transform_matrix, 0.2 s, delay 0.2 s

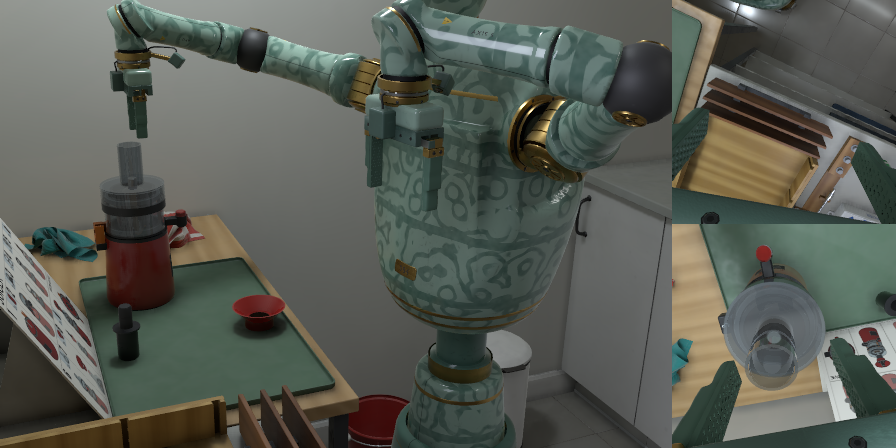R 441 -498 380, 1 1 -100, 18 98 1, 70. L 344 230 433, 0 0 -100, 0 100 0, 110. Base. Camera 1004 1070 775, -52 -78 -35, -84 55 1
right matrix: -0.984 0.179 0.010 0.441 0.179 0.984 0.007 -0.498 -0.009 0.008 -1.000 0.380; gripper: 0.070
left matrix: -1.000 -0.001 -0.001 0.344 -0.001 1.000 0.001 0.230 0.001 0.001 -1.000 0.433; gripper: 0.110
base: 0.000 0.000 0.000

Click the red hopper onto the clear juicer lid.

right matrix: -0.985 0.170 0.004 0.396 0.170 0.985 0.009 -0.430 -0.003 0.009 -1.000 0.343; gripper: 0.110
left matrix: -1.000 -0.001 0.000 0.343 -0.001 1.000 0.000 0.230 0.000 0.000 -1.000 0.433
